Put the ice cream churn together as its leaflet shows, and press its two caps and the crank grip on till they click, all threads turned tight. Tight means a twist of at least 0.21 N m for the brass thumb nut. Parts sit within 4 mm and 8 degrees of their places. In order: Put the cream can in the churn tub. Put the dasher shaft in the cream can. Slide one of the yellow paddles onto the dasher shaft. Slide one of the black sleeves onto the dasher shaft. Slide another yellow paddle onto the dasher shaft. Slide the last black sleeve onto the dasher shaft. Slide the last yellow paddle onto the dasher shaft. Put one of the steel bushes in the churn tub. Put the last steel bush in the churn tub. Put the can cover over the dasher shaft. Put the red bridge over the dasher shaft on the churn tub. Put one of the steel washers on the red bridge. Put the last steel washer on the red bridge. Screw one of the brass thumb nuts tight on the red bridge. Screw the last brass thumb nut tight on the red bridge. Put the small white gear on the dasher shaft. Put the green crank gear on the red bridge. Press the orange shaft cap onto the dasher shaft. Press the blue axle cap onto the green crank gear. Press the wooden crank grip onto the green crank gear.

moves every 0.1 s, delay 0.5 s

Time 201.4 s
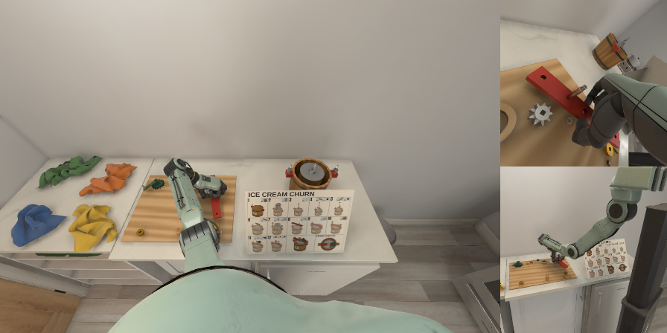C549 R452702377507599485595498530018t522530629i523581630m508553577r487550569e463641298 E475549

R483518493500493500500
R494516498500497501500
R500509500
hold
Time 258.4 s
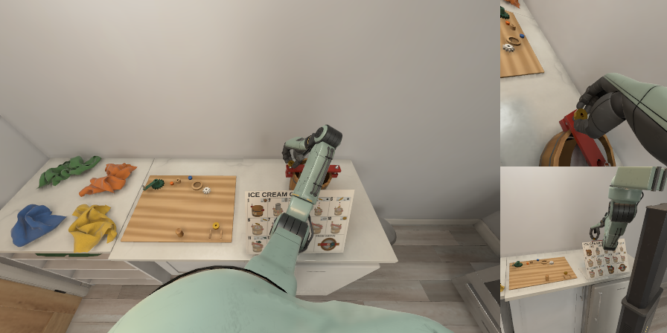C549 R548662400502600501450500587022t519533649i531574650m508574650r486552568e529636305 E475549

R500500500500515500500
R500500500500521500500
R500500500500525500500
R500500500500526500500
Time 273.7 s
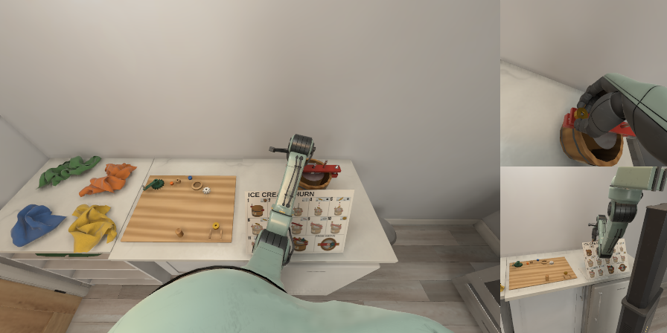C549 R549664399500600500540500591022t519535649i531576650m509576650r486551568e515646297 E475549

R500498500500522500500
R500498500499522500500
R499499500499521500500
R500499500500521500500
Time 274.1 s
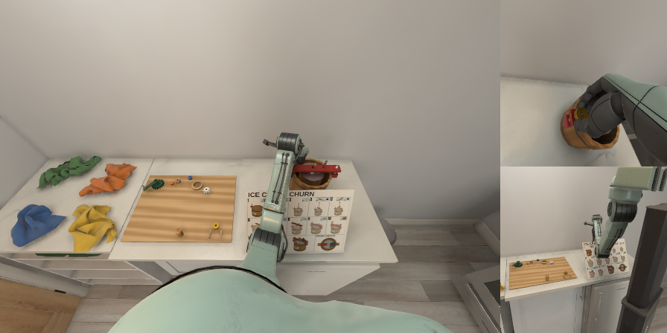C549 R549664399500600500568500573022t519535649i531576650m509576650r486551568e511645300 E475549

R500498500500521500500t505527491m499487494r500501500
R499498500499522500500
R500499500499522500500
R500498500500521500500
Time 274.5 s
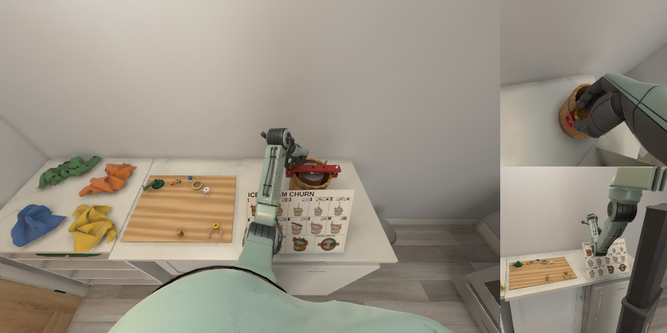C549 R548664399500600500588500547022t519535649i531575650m509576650r486551568e508642305 E475549

R499498500500519500500
R500498500499516500500
R500498500499514500500
R500498499500509500500
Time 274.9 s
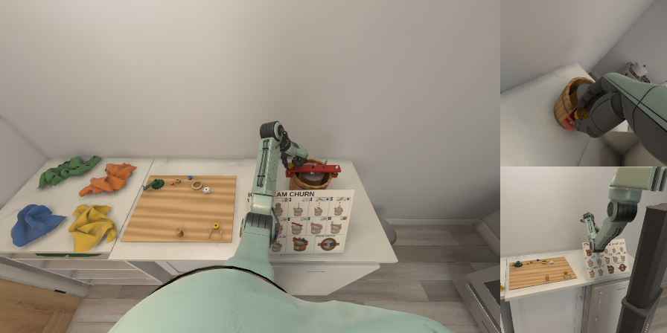C549 R548664399500600500599500516022t519535649i531575650m508577650r486552568e506636311 E475549

R500498499500504500500t507527491
hold
hold
hold
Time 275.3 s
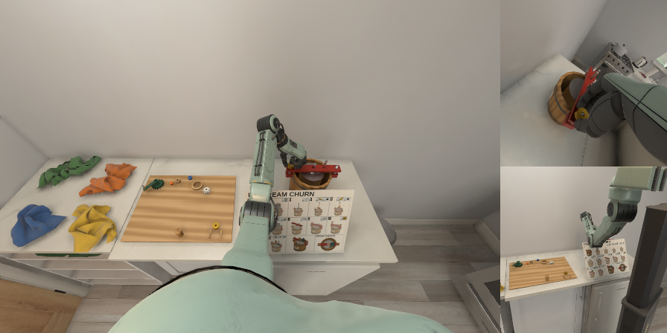C549 R548664400500600500599500489022t518535648i531575650m508577650r486552568e506630317 E475549

hold
hold
R499497498
hold
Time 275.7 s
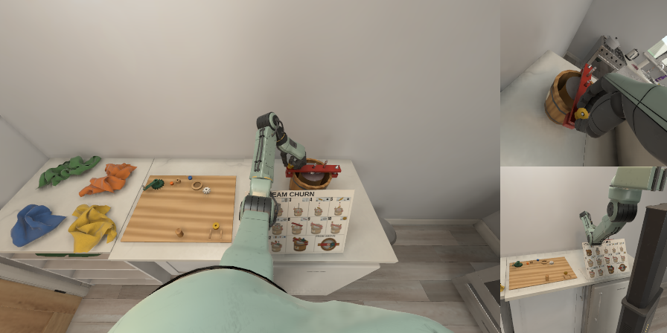C549 R548664399500600500599500483022t518535648i531575650m508577650r486552568e506629318 E475549

R500497499t507527491i498488496m499486494
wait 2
R500497499500506500500
R500497499500512500500
R499497499500515500500
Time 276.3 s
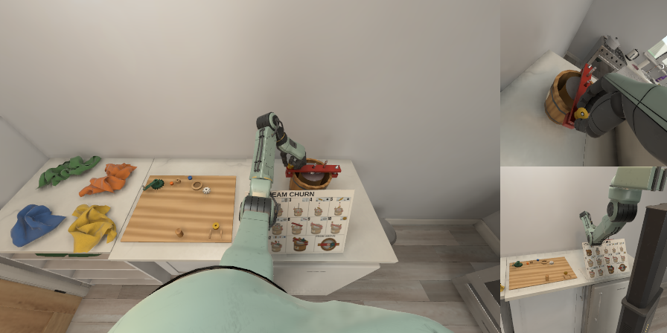C549 R548664399500600500599500483022t519535649i531575650m508577650r486552568e506629318 E475549

R499497499500515500500
R500497498500510500500
hold
hold
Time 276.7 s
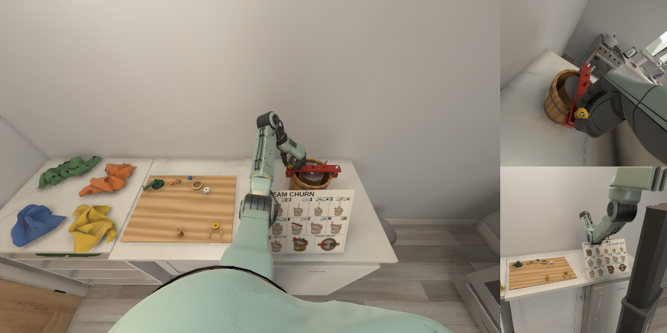C549 R548664399500600500597500475022t520535649i531575650m508577650r486552568e506627320 E475549

Rt505520494i498491497m499489496
Rt502507499i499497499m500496499
Rt500499500i500501500m500501500
hold
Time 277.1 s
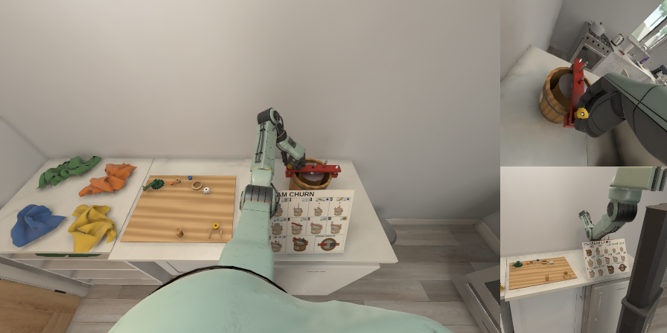C549 R548664399500600500592500461021t520536649i531575650m508577650r486552568e507622323 E475549

R499498499i500501500
Rt500500499m500501500
Rt500498500i500502500m500503500
Rt500494500i500507500m500507500r500499503
Rt500492500i500510500m500507500r500499506
Rt500495500i500507500r500499506
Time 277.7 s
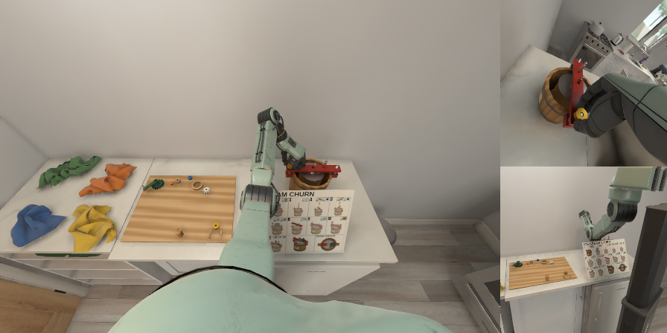C549 R549663399500600500592500461026t520533649i531577650m508578650r486552568e507622324 E475549

Rr500499506
Rr500498505
Rr500498504
Ri500499500r500499503
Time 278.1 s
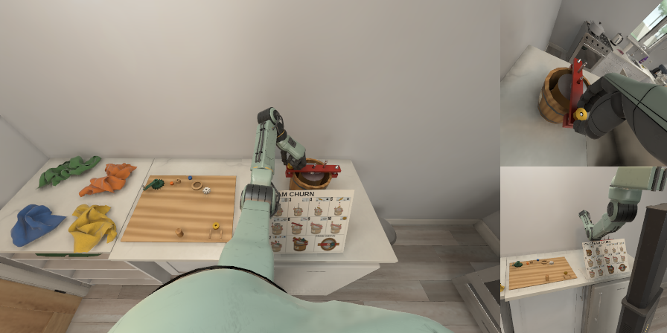C549 R548663399500600500592500461035t520529649i531582650m508584650r486551570e507622324 E475549

hold
hold
hold
hold
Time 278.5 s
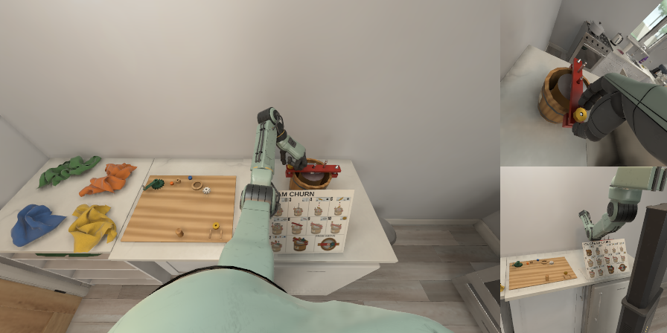C549 R548663399500600500592500461042t520525649i531587650m509587650r487549578e507622324 E475549

hold
hold
R500501500
hold
R500501500
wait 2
R500499500500493500500
R500499500500486500500
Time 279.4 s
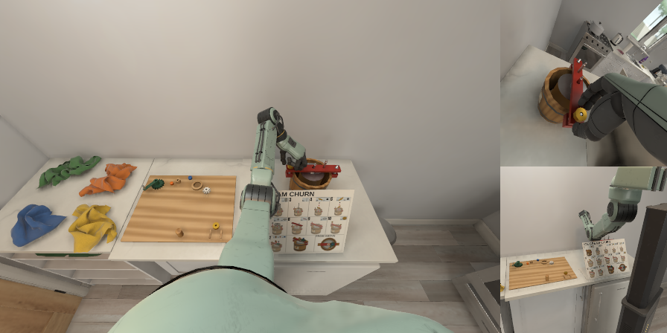C549 R548664399500600500592500461042t520525649i531586650m509587650r487548580e507622324 E475549

R499500499500483500500
R499500499500483500500
R500501500500483499500
R500501500500484500500
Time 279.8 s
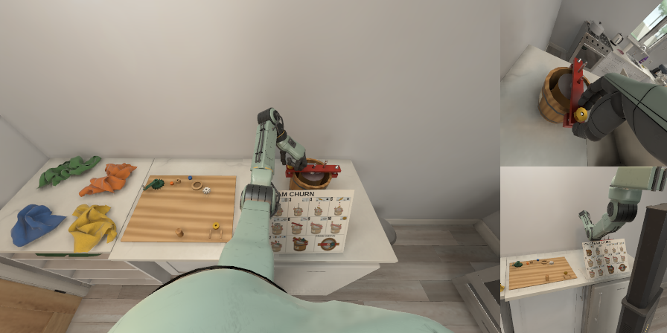C549 R548664399500600500594500465042t520525649i531586650m509587650r487548580e507623323 E475549

R500500500500484500500
R501500500501483500500
R500500499501483500500
R500500499500483500500
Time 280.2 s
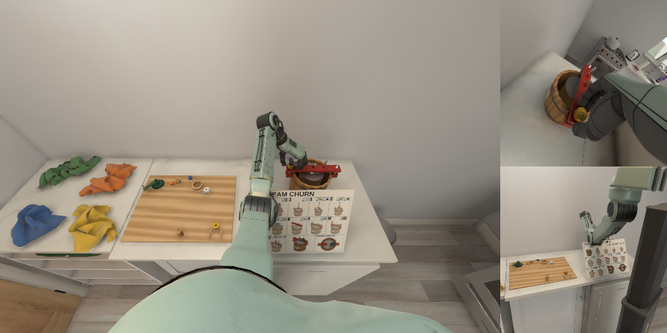C549 R548664400500600500600500490042t520525649i531586650m508587650r487548580e506631317 E475549

R499500500500483500500
R500500500500483500500
R500500500500483500500
R500500499500484500500
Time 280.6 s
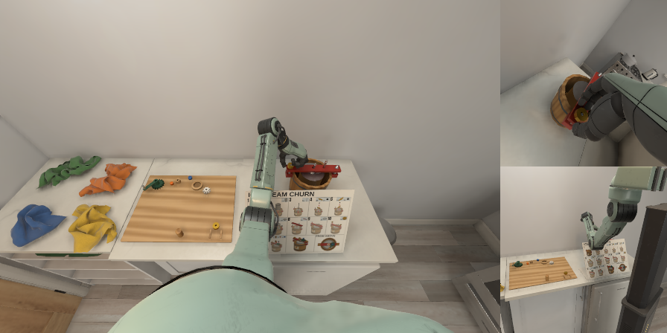C549 R549664399500600500599500516042t520525649i531586650m508587650r487548580e506637311 E475549

R500500500501485500500
R500500500501487501500
R500500500500493501500
R500500500500498500500
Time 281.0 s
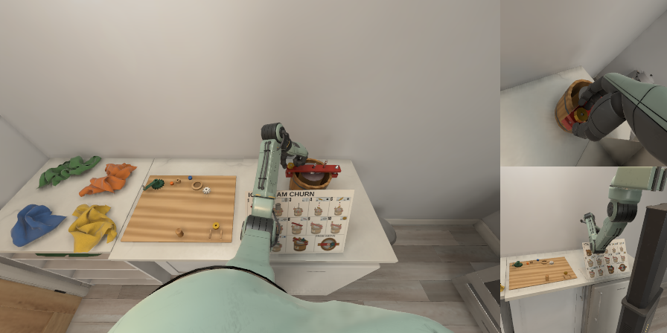C549 R548664399500600499591500541042t520525649i531586650m508587650r487548580e508641306 E475549

hold
hold
Rt500502500i500498500m500497500
Rt500505500i500495500m500494500
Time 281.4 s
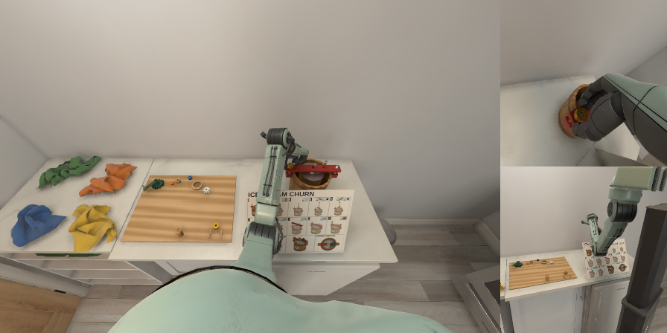C549 R548664399500600500582500557042t520525649i531586650m508587650r487548580e509643303 E475549

R500501500i500495500
Rt500504500i500495500m500494500
Rt500504500i500495500m500494500
Rt500504500i500495500m500494500
Rt500504500i500494500m500499500
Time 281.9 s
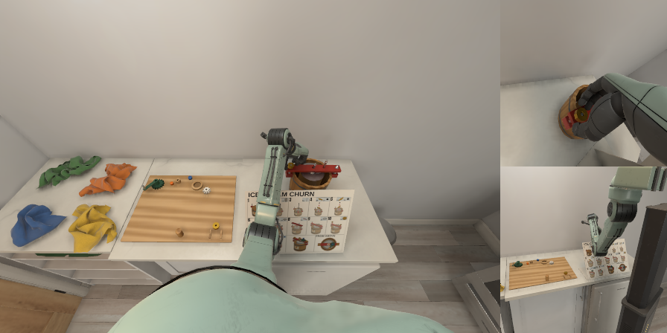C549 R548664399500600500582500557039t520527649i531585650m508585650r487548580e509644303 E475549

Rt499500500i500499500m500498499
Rt500510497i499496498m499493497r500500499
Rt501518495i498492497m499489496r500500496
Rt502519495i498491497
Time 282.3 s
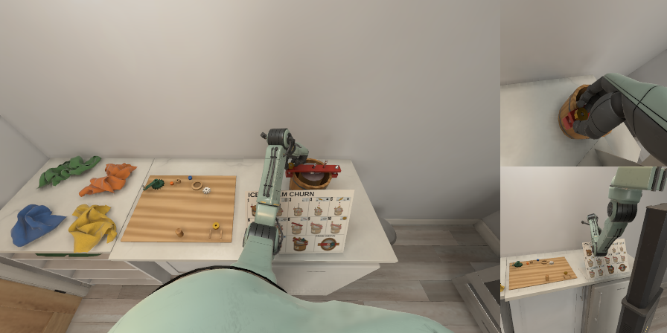C549 R548664399500600500582500557027t520532649i531578650m509578651r487548580e509644302 E475549

Rr500500496
Rm500490496r500500497
Rt501518495r500500497
R500499499500504500500r500501497
R500498499500511500500
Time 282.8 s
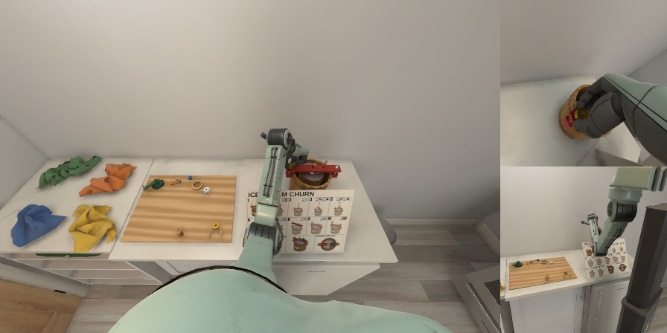C549 R548664399500600500582500557023t520534648i530576650m508576650r487548576e509644302 E475549

R500498500500517500500t502519495i499490498m499489496r500501497
R500498500500522500500t503521494i499489497m499487495r500501497
R500498499500523500500t505524492m499485494r500501497
R500499498500522500500t506525491i498490496r500501498
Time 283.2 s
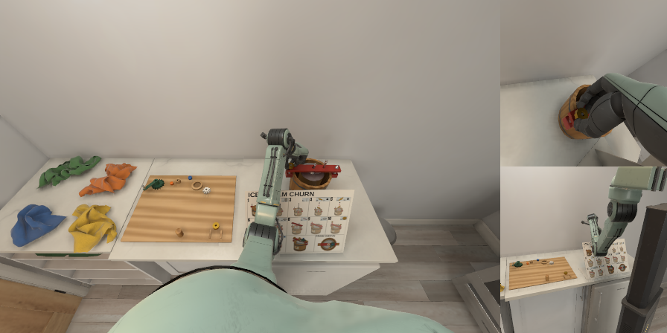C549 R548664399500600500583500555023t520534648i530576650m509576650r487549572e509643303 E475549

R500498498500518500500t507525492r500502499
R499498498499512500500m498484493
R499498498499507500500
R499498498500504500500
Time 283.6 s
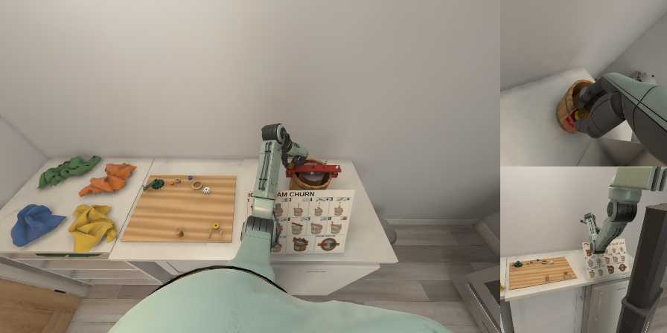C549 R548664400500600500596500529021t517535648i531574650m509577650r486550569e507639308 E475549

hold
Rt508525492i498491497
hold
R500498497t504513497i499495499m500491497
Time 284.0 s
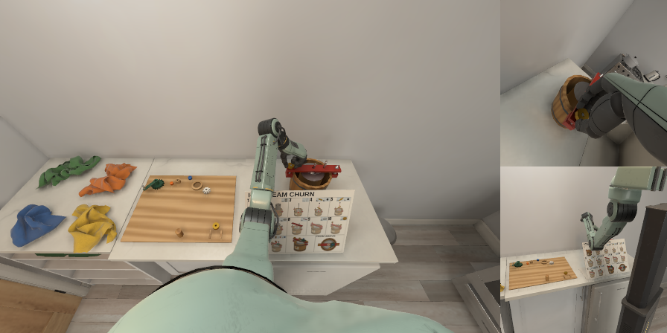C549 R548664399500600500600500510021t517535648i531573649m508577650r486552568e506636312 E475549

R500497497t499500500i501500500m500499500
Rt500499500i500501500m500501500
hold
Rt500500499i499500499m500500499
Rt500499499i500500499m500501499
R499493499t500496500i500504500m500505500r500500501
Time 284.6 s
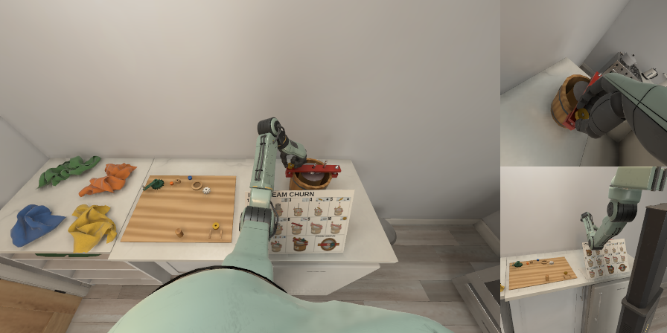C549 R548664400500600500600500509022t517535648i531574650m509578651r486552568e506636312 E475549

R498481499500499500500t501491500i499510500m500508499r500498505
R490475494500495500500t502493501i499511501m500506500r500499506
R477478485500488500500t502497501i500506501r500499506
R466487478500484500500i500501500r500499506
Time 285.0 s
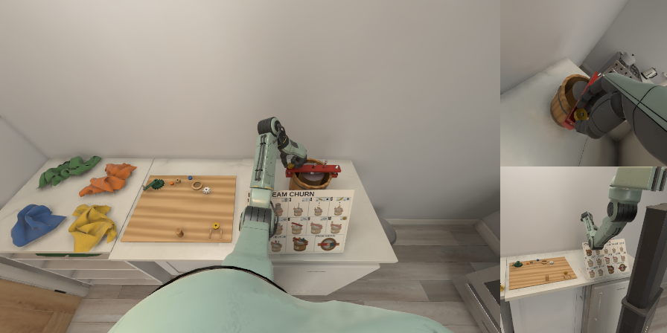C549 R548664399500600500600500508026t517533648i531576649m508579651r486552568e506635312 E475549

R461496476499482500500r500498505
R460502475499481500500r500498504
R460504475499481500500r500499502
R461504475499481501500
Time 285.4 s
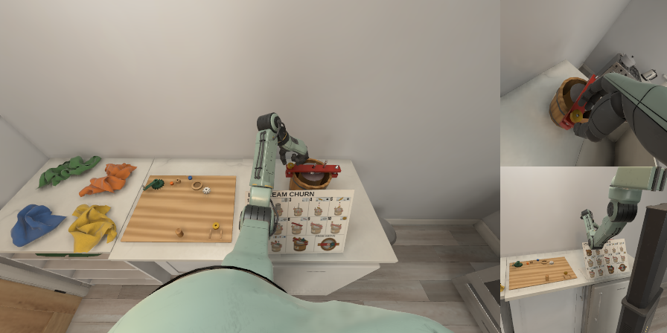C549 R545656397500600500599500514043t518525648i531587650m508587650r486551573e504637311 E475549

R461503476499480501500
R460503475499480501500
R460503475499481501500
R461503475500481501500
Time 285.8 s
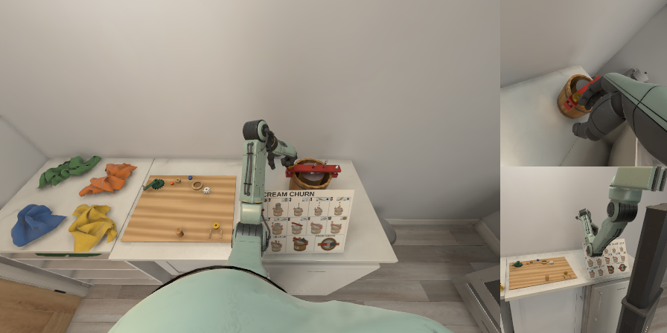C549 R529654387501600501592499540042t519526649i531587650m508587650r487548579e498648299 E475549

R461503475500481501500
R460503475499481500500
R460503475499480500500
R460504475499480501500
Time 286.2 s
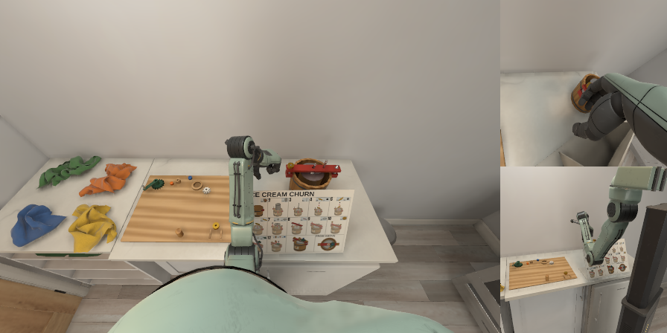C549 R512655376501600500576499565042t519526649i531587650m508587650r487548580e493655286 E475549

R460504476499481501500
R461504476499481501500
R461504475499481501500
R461511476499481501500
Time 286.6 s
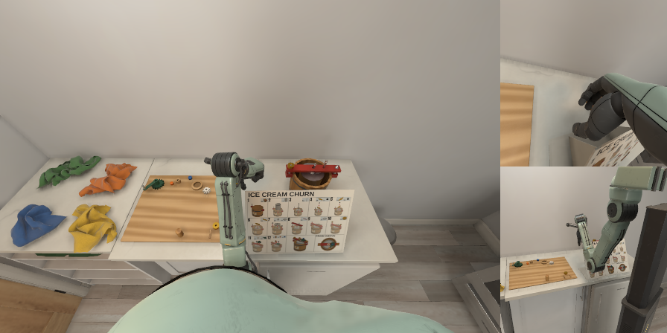C549 R494656365501600501554499584042t519526649i531587650m508587650r487548580e490660275 E475549

R462522477499481501500
R468531480500484501500
R479537487500490501500
R489536493500495501500
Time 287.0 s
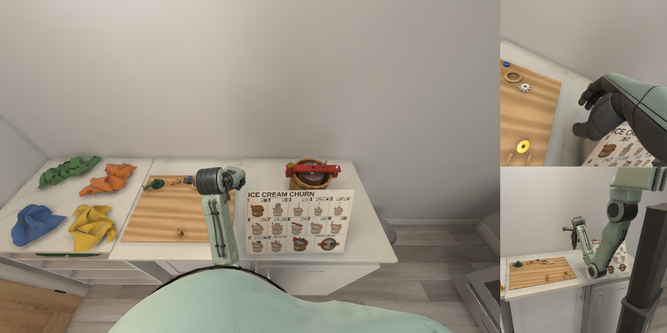C549 R477658354501600500528499596042t519526649i531587650m508587650r487548580e488662265 E475549

R496527497
R499516499500499501500
R500507500
hold
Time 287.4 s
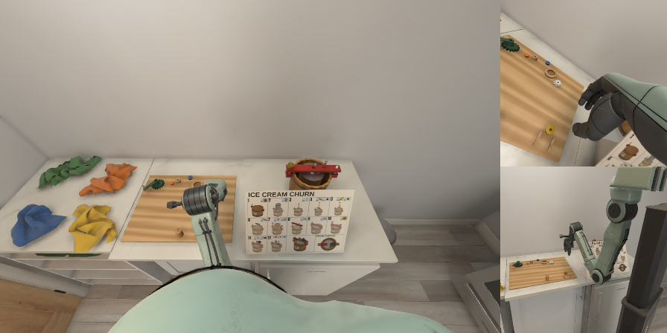C549 R463668345501600500503500600042t519526649i531587650m508587650r487548580e491665251 E475549

hold
hold
R500502500
R500508500e500508501
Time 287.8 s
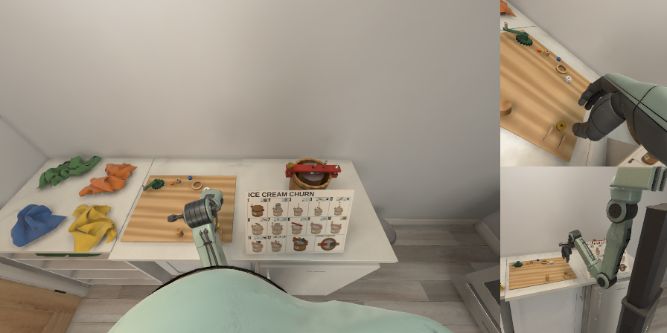C549 R461677344501600500500500600042t519526649i531587650m508587650r487548580e493665246 E475549

R500516500e499517502
R500523500e500522500
R500526501e501522498
R500524500e500521499
R500521500e500521500
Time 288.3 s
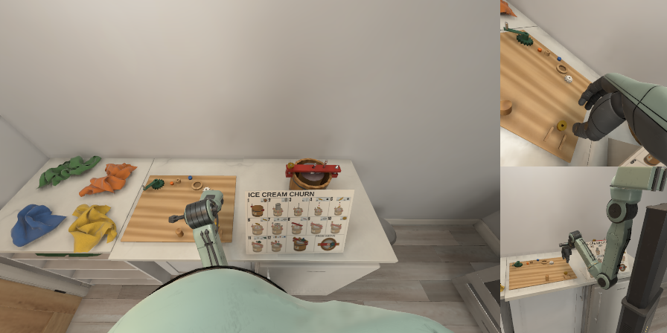C549 R461678344500600500500500600042t519526649i531587650m508587650r487548580e494666246 E475549

R500521500e500521500
R500519500e499521501
R500512500e498519504
hold
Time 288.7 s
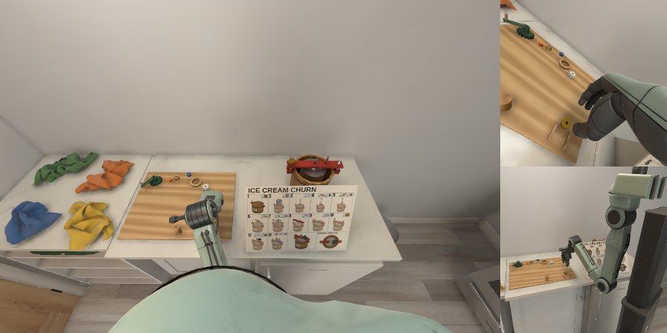C549 R461679344500600500500500600042t519526649i531587650m508587650r487548580e494666245 E475549

hold
hold
hold
hold
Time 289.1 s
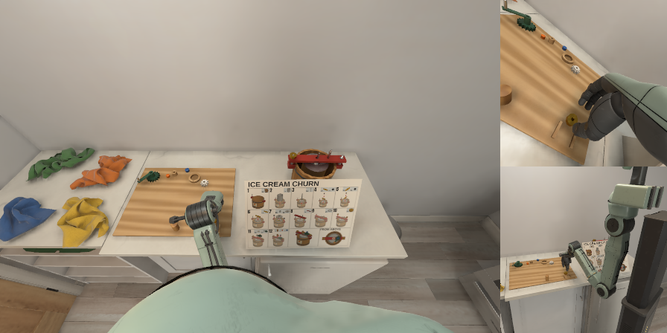C549 R461679344500600500500500600042t519526649i531587650m508587650r487548580e494666246 E475549

R500506500500494500500
R500513500499489501500
R500517499499489501500
R500518499500491500500
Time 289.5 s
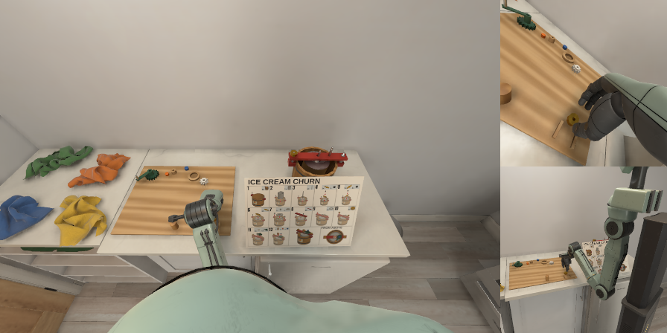C549 R461677344500600500500500600042t519526649i531587650m508587650r487548580e493665246 E475549

R500516500501495500500
R500512500
hold
R500502500
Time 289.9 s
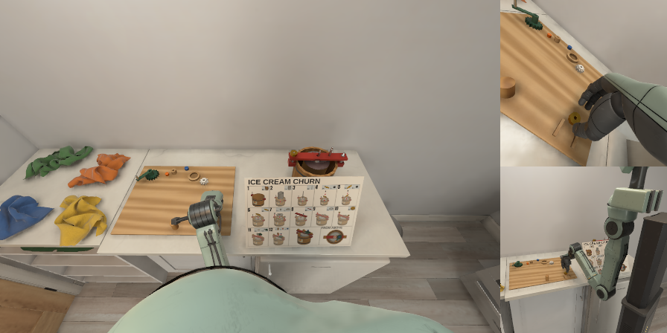C549 R461681344500600499490501599042t519526649i531587650m508587650r487548580e495665244 E475549

hold
hold
R500501500499499500500t501503500i500499501m500497500
Rt501506500i500496501m500494500
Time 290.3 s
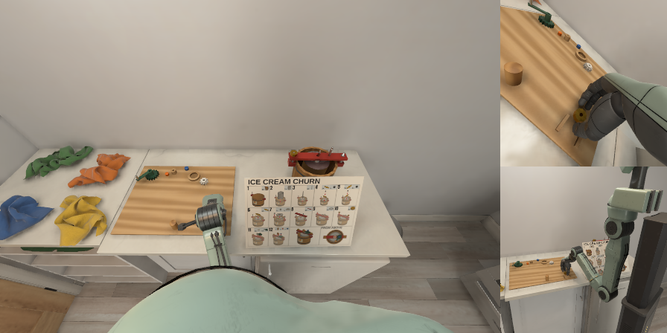C549 R461687344500600500483500599042t519526649i531587650m508587650r487548580e496665241 E475549

Ri500495500m500494500
Rt500505500i500493500m500494500
Rt500505500i500493500m500494500
Rt500505500i500494500m500494500
Rt500500499i500496499m500498499
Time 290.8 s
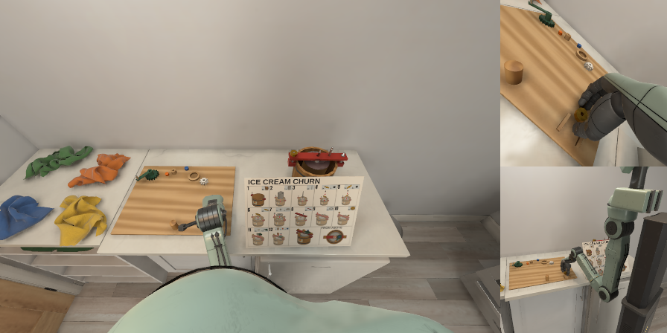C549 R461688344500600499483501598039t519527649i531586650m508585650r487548580e495665241 E475549

Rt500507498i499495498m500496498r500500499
Rt501515496i499493498m499494497r500500496
Rt502521494i499491497m499492496
Rm499492497r500500496
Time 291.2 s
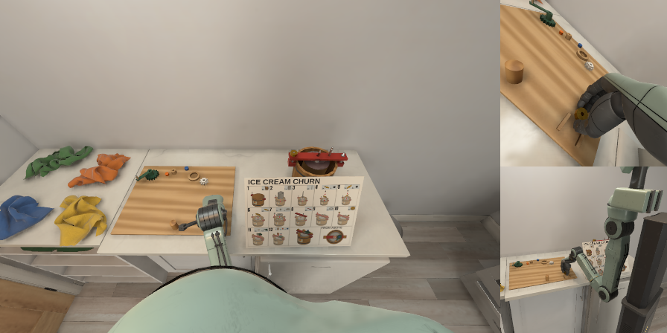C549 R461688344500600499483501598026t520533649i531578651m508578651r487548580e495665241 E475549

Ri498490497r500500497
Rm500491497r500500497
Rr500501497
R500498500t501512497i499493498m500494498r500501497
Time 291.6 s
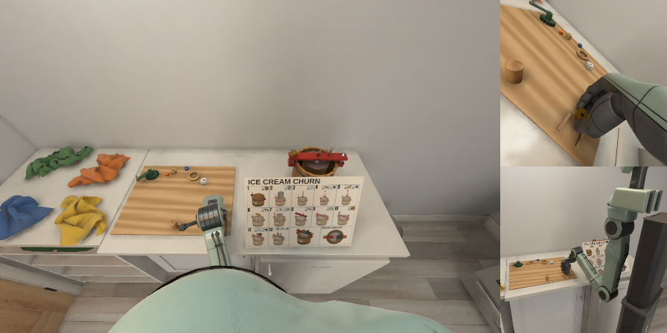C549 R461688344500600499483501598023t520534648i531576650m508576650r487548577e495665241 E475549

R500488500r500501497
R501475501r500501497
R506461505t501514497
R512453511t501515496i499492498m500493497r500501498
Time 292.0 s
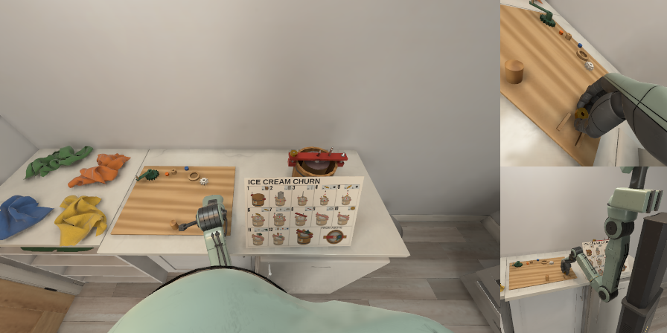C549 R461688344500600499483501598022t520535648i531576650m508576650r487548573e495665241 E475549

R520455519500501500500t501517495i498491497m500492497r500502499
R526461526t501518495m500491497
R532467530499501499500i498490497
R535471533
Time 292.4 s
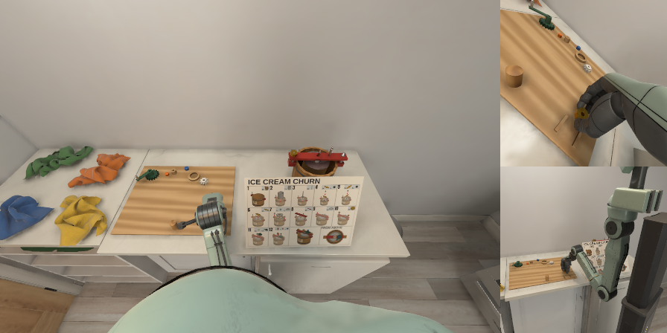C549 R461680344500600500483500598022t520535648i531576650m507576650r487550569e494665246 E475549

R535473534500502499500
R536474533
R536474532500501499500
R537475531500502499500
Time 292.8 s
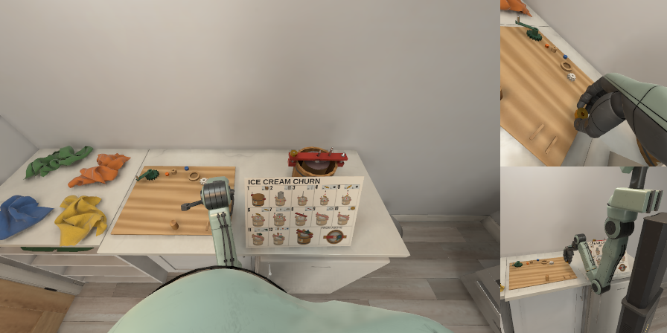C549 R471662353499600500484500599022t520535648i531576650m508576650r486552567e492662265 E475549

R540476529
R543478526501502500500
R545479523501502500500
R547481520500502500500
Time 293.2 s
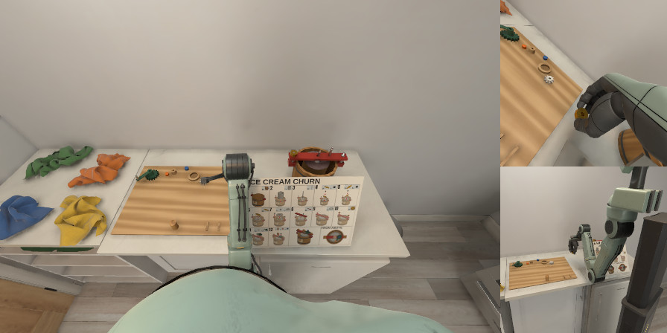C549 R487650368500600499486501599022t520535648i531576650m508576650r486552568e496656285 E475549

R549483516500502500500
R551486513501502500500
R552488510501502501500
R553489507
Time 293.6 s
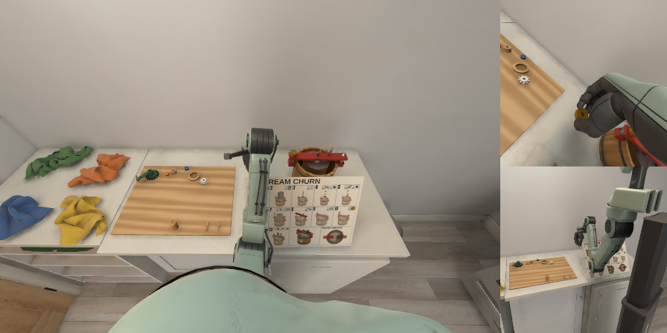C549 R505640380500600499488501599022t520535648i531576650m508576650r486552568e506647298 E475549

R554491505500502501500
R554492505
R554492507501502500500
R554493507501503500500
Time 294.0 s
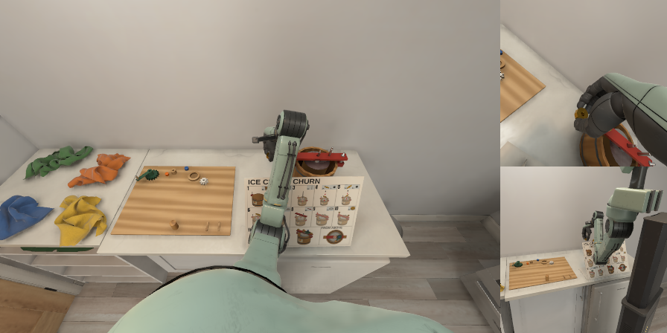C549 R527633387499600499491501600022t520535648i531576650m508576650r486552568e519639305 E475549

R554494507
R553494508501502499500t500518495
R553495509
R553496510500502498500
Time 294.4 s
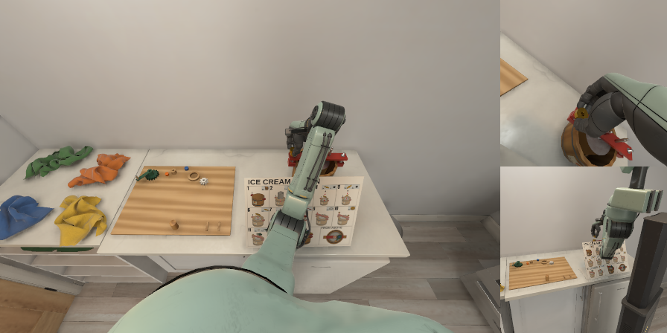C549 R550629390497600498493501600022t520535648i531576650m508576650r486552568e532631308 E475549

R553496510500503498500
R551497510501503498500
R542505508
R531513506
